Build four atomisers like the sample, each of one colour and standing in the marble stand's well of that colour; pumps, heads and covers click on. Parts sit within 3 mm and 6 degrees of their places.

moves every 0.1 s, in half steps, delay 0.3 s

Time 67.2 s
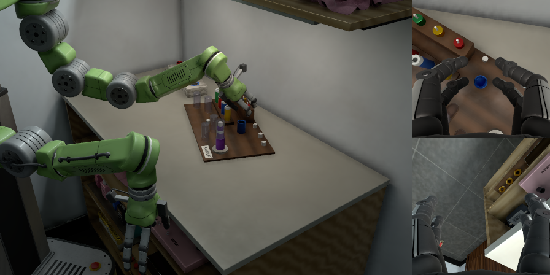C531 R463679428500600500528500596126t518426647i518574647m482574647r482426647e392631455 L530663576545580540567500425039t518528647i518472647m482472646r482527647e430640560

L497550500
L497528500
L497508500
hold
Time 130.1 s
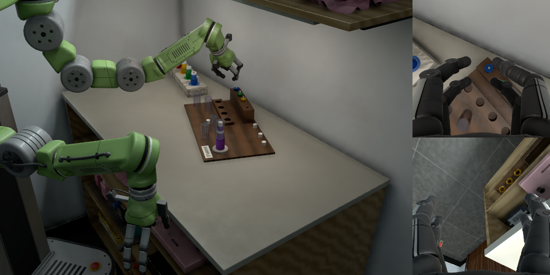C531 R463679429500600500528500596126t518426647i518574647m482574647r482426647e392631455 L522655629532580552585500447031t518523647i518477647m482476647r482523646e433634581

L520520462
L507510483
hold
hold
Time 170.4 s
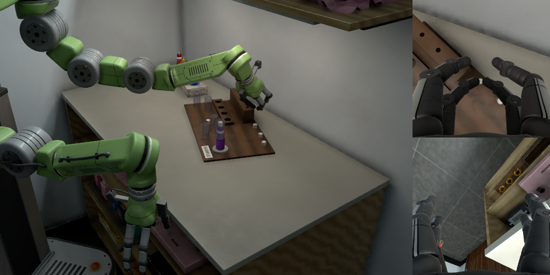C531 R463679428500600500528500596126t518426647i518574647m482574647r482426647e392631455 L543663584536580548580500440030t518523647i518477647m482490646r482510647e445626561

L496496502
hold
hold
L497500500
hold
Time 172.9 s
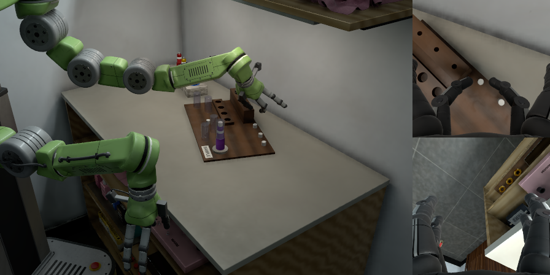C531 R463679428500600500528500596126t518426647i518574647m482574647r482426647e392631455 L543666584536580548580500440126t518599632i518404633m482479646r482521647e444627561

L497544500t500501499i500497498
L497524500t500504496i500497498
L496508499t500502498i500497498
Li500498498
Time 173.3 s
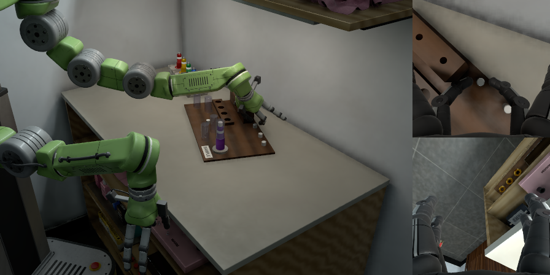C531 R463679428500600500528500596126t518426647i518574647m482574647r482426647e392631455 L543678584536580548580500440126t518599632i518400631m482479646r482521647e444631561

hold
Lt500499501i500498498
Li500498498m500503501r500497501
Lt500499501
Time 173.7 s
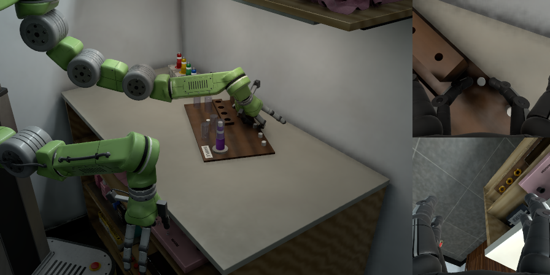C531 R463679428500600500528500596126t518426647i518574647m482574647r482426647e392631455 L543680584536580548580500440126t518602629i518398630m482479646r482521647e443632561

Li500498498r500496501
Lm500504500r500495499
Lm500505500r500494499
Lm500505499
hold
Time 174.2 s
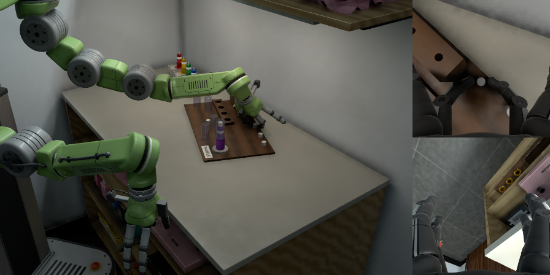C531 R463679428500600500528500596126t518426647i518574647m482574647r482426647e392631455 L543680584536580548580500440126t518601631i518398630m482481647r482519648e443632561

Lm500503499
Lm500505499r500497499
Lm500506498r500496498
Lm500506498r500495498
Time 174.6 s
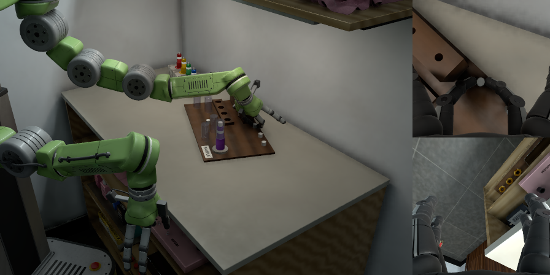C531 R463679428500600500528500596126t518426647i518574647m482574647r482426647e392631455 L543680584536580548580500440126t518601631i518398630m482485647r482514647e443632561

Lm500506498r500494498
hold
L497494500
L497474500
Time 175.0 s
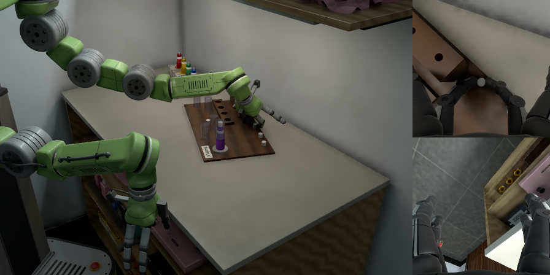C531 R463679428500600500528500596126t518426647i518574647m482574647r482426647e392631455 L543680584536580548580500440126t518601631i518398630m482487647r482514647e443632561

L496450502
L492424511
L482412524500498500500
L467426553500496500500
L450452580
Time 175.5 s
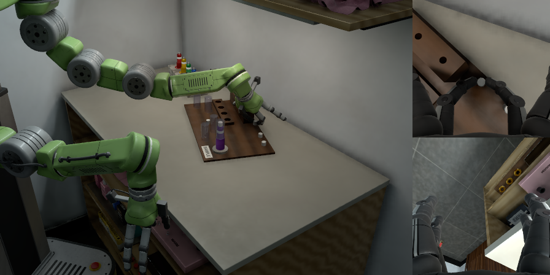C531 R464679428500600500528500596126t518426647i518574647m482574647r482426647e392631455 L543676584536580548580500440126t518601631i518398630m482487647r482514647e443631561

L439472597502496501500
L439476601502494501500
L439480601500494500500
L440480600500494500500
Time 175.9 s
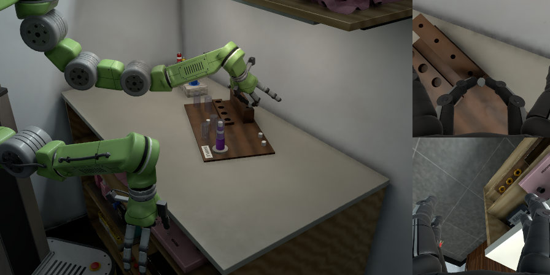C531 R463679428500600500528500596126t518426647i518574647m482574647r482426647e392631455 L537662594536580548581500441126t518601631i518398629m482487647r482514647e440631566

L438482599502494501500
L438482599502494501500
L438482599500494500500
L438484599500494500500
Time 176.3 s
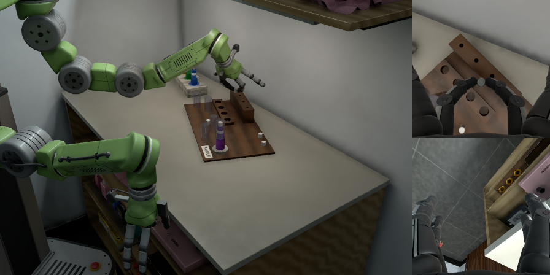C531 R463679428500600500528500596126t518426647i518574647m482574647r482426647e392631455 L525658614534580549583499444126t518601631i518398629m482487647r482514647e432636575

L438484599
L438486599502496501500
L439486597502494501500
L439488597500494500500
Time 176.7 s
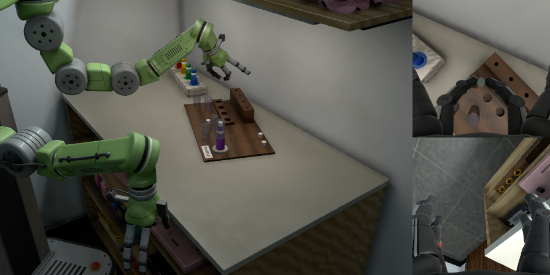C531 R463679428500600500528500596126t518426647i518574647m482574647r482426647e392631455 L511654637532580551585499447126t518601631i518398629m482487647r482514647e424638585

L439486597500494500500
L438486599
L438488599502494501500
L437490597
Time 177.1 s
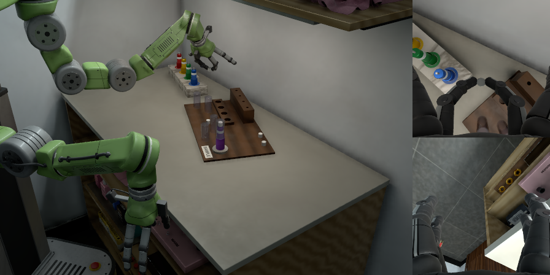C531 R463679429500600500528500596126t518426647i518574647m482574647r482426647e392631455 L501652655531580552586500449126t518601631i518398629m482487647r482514647e421638592

L438490596501496498500
L438492596501494498500
L438494599500494500500
L438494599500496500500
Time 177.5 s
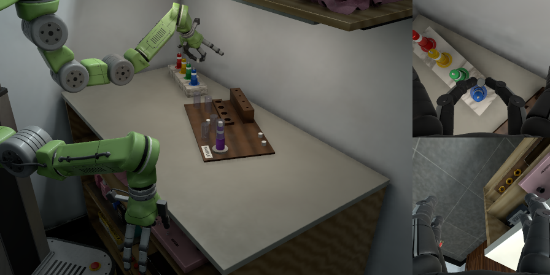C531 R463679429500600500528500596126t518426647i518574647m482574647r482426647e392631455 L487650678528580553588500453126t518601631i518398629m482487647r482514647e416636604

L438498599500496500500
L440502593503496500500
L450508575503496500500
L465512551
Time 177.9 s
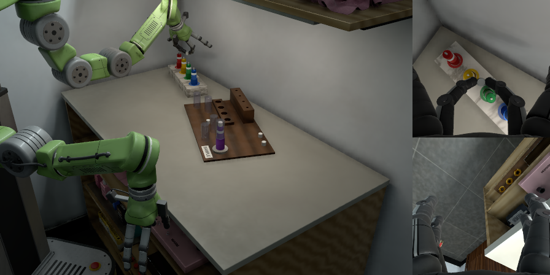C531 R463679429500600500528500596126t518426647i518574647m482574647r482426647e392631455 L476649696527580553589500455126t518601631i518398629m482487647r482514647e413634612

L481508526500498500500
hold
L497498498
hold
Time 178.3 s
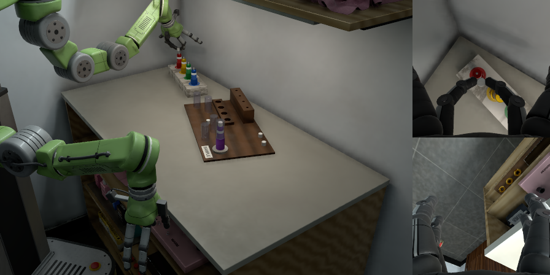C531 R463679429500600500528500596126t518426647i518574647m482574647r482426647e392631455 L467651712526580554590500457126t518601631i518398629m482487647r482514647e410631620

hold
hold
hold
L498498496
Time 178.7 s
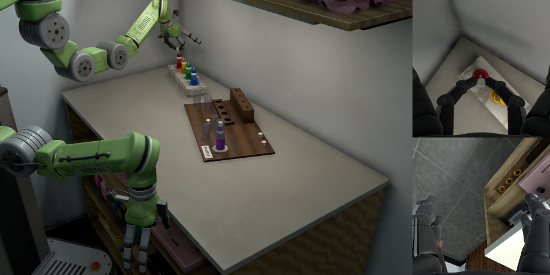C531 R463679429500600500528500596126t518426647i518574647m482574647r482426647e392631455 L466652713525580554591500458126t518601631i518398629m482487647r482514647e409631620

hold
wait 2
L500498510t500500499i500499499m500501500r500499500
L504500518r500498499
L504502518t500499500m500502499r500497499
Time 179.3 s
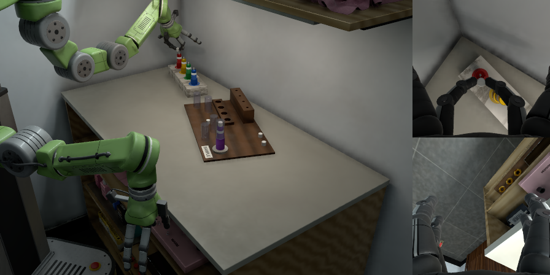C531 R463679429500600500528500596126t518426647i518574647m482574647r482426647e392631455 L466652713525580555591500458126t518601631i518398629m482487647r482514647e409631620

L501506508t500498501m500503498r500496499
L499510502m500505497r500495498
L497514498r500494498
hold
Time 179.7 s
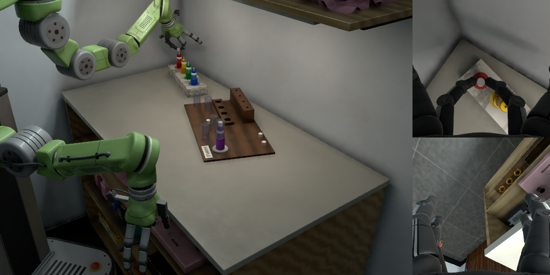C531 R463679429500600500528500596126t518426647i518574647m482574647r482426647e392631455 L467653716525580554591500458126t518599631i518398630m482486647r482514647e410629622

L498502499m500501501r500499500
Lm500502501
Lm500503501r500498500
Lm500510499r500490497
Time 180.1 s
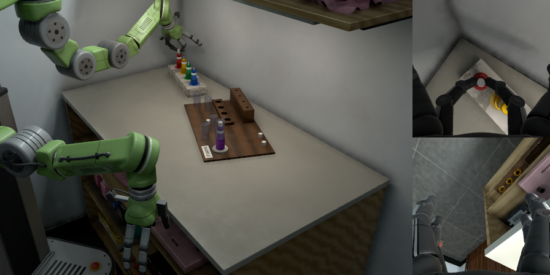C531 R463679428500600500528500596126t518426647i518574647m482574647r482426647e392631455 L467655716525580555591500458126t518598631i518398630m482486646r482514647e410630622

Lm500522490r500481491
Lm500522489
hold
Lm500520490
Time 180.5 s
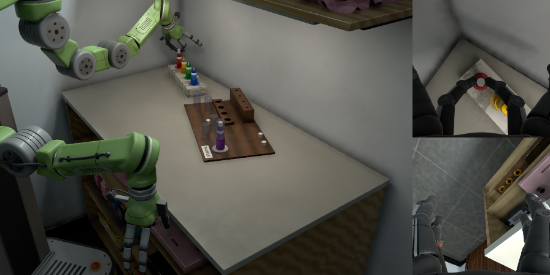C531 R463679429500600500528500596126t518426647i518574647m482574647r482426647e392631455 L467655716525580554591500458126t518598631i518398630m482486648r482513647e410630622

Lr500481491
Lm500519491
hold
hold
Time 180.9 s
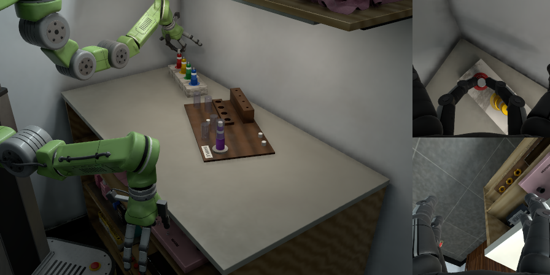C531 R463679429500600500528500596126t518426647i518574647m482574647r482426647e392631455 L467655716525580554591500458126t518598631i518398630m482488647r482513646e410630622

hold
Lm500516492r500482491
Lm500517491r500480490
hold
Lm500519491r500482491
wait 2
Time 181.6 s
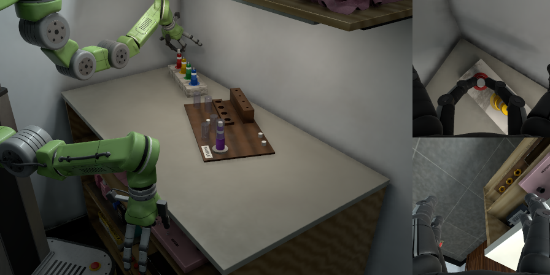C531 R463679429500600500528500596126t518426647i518574647m482574647r482426647e392631455 L467655716525580554591500458126t518598631i518398630m482487647r482512646e410630622

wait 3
L497502498
L497508498
L497518498
L498526499
L498528499
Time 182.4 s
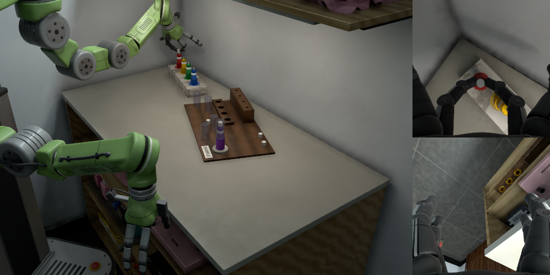C531 R463679429500600500528500596126t518426647i518574647m482574647r482426647e392631455 L467655716525580555591500458126t518598631i518398630m482487647r482512645e410631622

L498526499
hold
hold
L498512499
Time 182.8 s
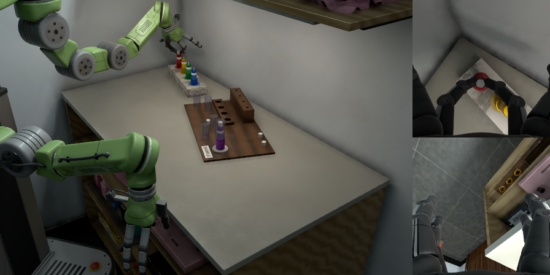C531 R463679428500600500528500596126t518426647i518574647m482574647r482426647e392631455 L467657716525579555591500458126t518598631i518398630m482487646r482512645e410632621

L498504499
L498498499
L498492499
hold
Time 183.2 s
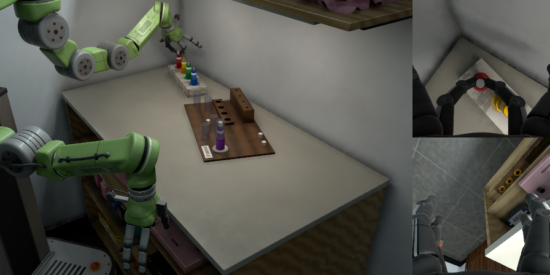C531 R463679428500600500528500596126t518426647i518574647m482574647r482426647e392631455 L467657716525580555591500458126t518598631i518398630m482487646r482512644e410632622

L497492498
hold
hold
hold
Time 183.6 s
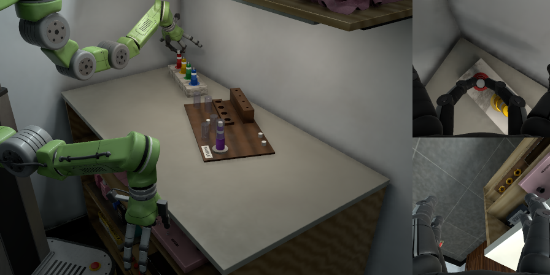C531 R464679429500600500528500596126t518426647i518574647m482574647r482426647e392631455 L467656716525580554591500458126t518598631i518398630m482487646r482512645e410631622

Lm500498499r500502499
Lm500488499r500511498
Lm500490497
Lm500488498r500511498
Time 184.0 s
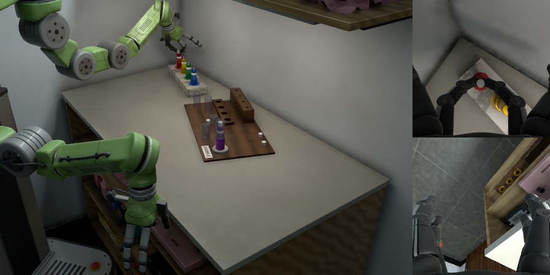C531 R463679429500600500528500596126t518426647i518574647m482574647r482426647e392631455 L467656716525580555591500458126t518598631i518398630m482487646r482512645e410631622

Lm500495501r500507502
Lm500499502r500502503
Lm500502502r500499503
Lm500503501r500497502
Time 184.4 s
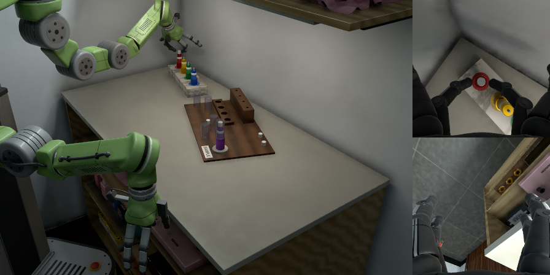C531 R463679429500600500528500596126t518426647i518574647m482574647r482426647e392631455 L467656716525580555591500458126t518598631i518398630m482477644r482522643e410631622

hold
hold
hold
L498476499t500485510i500528516m500495500r500505500
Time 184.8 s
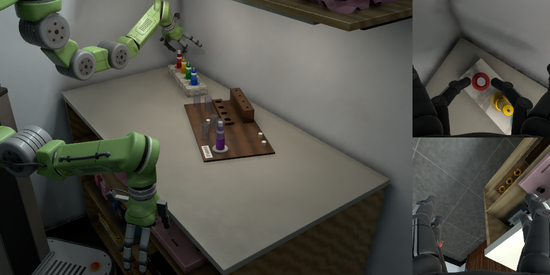C531 R463679429500600500528500596126t518426647i518574647m482574647r482426647e392631455 L467656716525580555591500458126t518598631i518398630m482476646r482524646e410631622

L499454492t500466515i500536517
L509448460501500498500t500465513i500535513
L518462421501500498500t500474506i500519503
L525478397503500500500t500483501i500513500
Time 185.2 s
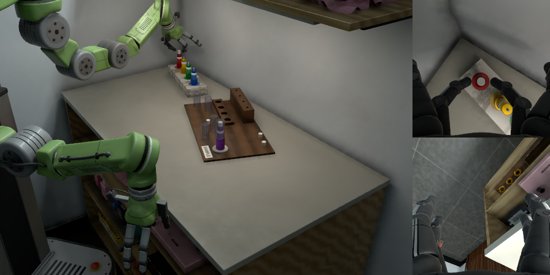C531 R463679429500600500528500596126t518426647i518574647m482574647r482426647e392631455 L467653716525580555591500458126t518590637i518411639m482475646r482525646e410630622

L529488388503500500500t500486500i500512500
L531498386t500486500i500513500
L528502387t500486500i500513500
L528506387500500500500t500488500i500513500
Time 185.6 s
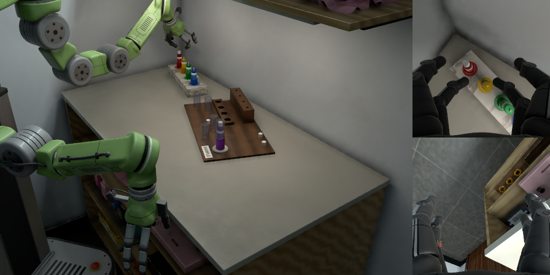C531 R463679428500600500528500596126t518426647i518574647m482574647r482426647e392631455 L471646700526579556591500458098t518555647i518441646m482472646r482528646e411632615

L528506387501500498500t500488500i500513500
L528506387503498500500t500488500i500512500
L528506387t500495500i500512500
L529508385501500498500i500506500
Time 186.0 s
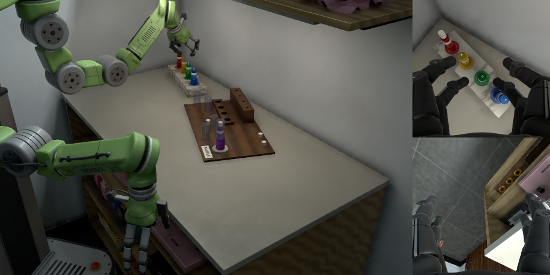C531 R463679429500600500528500596126t518426647i518574647m482574647r482426647e392631455 L478647678527578557591500458066t518538647i518456646m482472646r482528646e411639602

L529508385501500498500t500490498i500513498m500514497r500486497
L528510387t500497500i500502500m500500501r500500501
L528508390502500501500t500496499i500506499m500504499r500496499
L529512388501500498500t500503501i500499501m500493501r500507501
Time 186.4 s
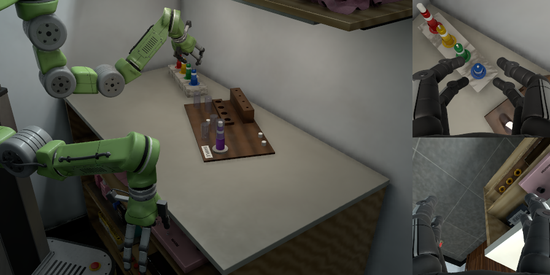C531 R463679428500600500528500596126t518426647i518574647m482574647r482426647e392631455 L484649655527576558591500458046t518531647i518468646m482472646r482528646e411643589

L530512388501500498500
L528512390
L528512390503500500500t500501500
L528514390
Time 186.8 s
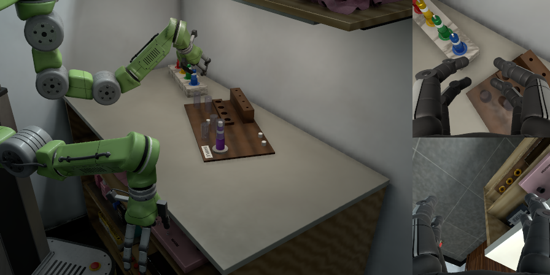C531 R463679428500600500528500596126t518426647i518574647m482574647r482426647e392631455 L491651629528575560591500458038t518527646i518473646m482474646r482526646e411646576

L528516390
L527516391501500498500
L527518391
L527522391
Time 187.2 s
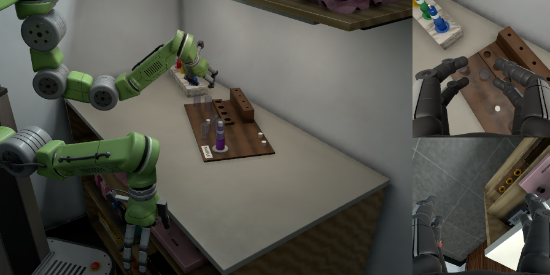C531 R463679428500600500528500596126t518426647i518574647m482574647r482426647e392631455 L497654607527574561591500459039t518528646i518472646m482472646r482528646e413646568

L528524397501500498500
L520528418
L514526443
L506516472
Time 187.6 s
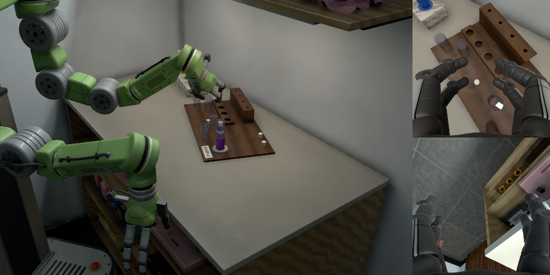C531 R463679428500600500528500596126t518426647i518574647m482574647r482426647e392631455 L502658587528573562591500459039t518528646i518472646m482472646r482528646e415645561

hold
hold
hold
hold
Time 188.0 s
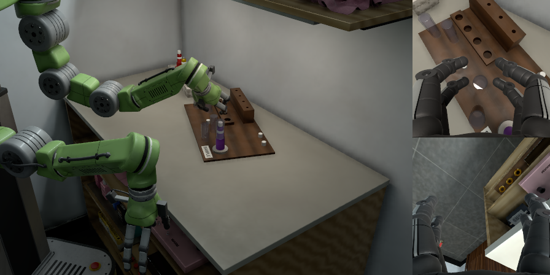C531 R463679428500600500528500596126t518426647i518574647m482574647r482426647e392631455 L505662577528573563591500459039t518528646i518472646m482472646r482528646e418645556

hold
hold
L499500502
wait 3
L499508502
